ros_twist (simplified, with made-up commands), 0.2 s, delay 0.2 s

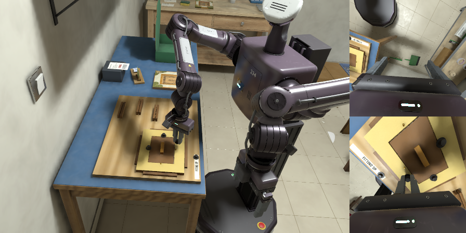R 415 28 70, 0 -1 -100, 67 -74 0, 13. L 361 455 259, 0 0 -100, 0 100 0, 110. Base. Camera 711 820 874, -25 -74 -63, -96 28 6

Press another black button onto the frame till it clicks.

right_twist: {linear: {x: 0.004, y: 0.008, z: -0.015}, angular: {x: -0.01, y: -0.01, z: 0.02}}
right_gripper: {position: 0.000}
left_twist: {linear: {x: -0.001, y: -0.002, z: 0.001}, angular: {x: 0.00, y: 0.00, z: 0.00}}
left_gripper: {position: 0.110}
cmd_vel: {linear: {x: 0.000, y: 0.000}, angular: {z: 0.00}}
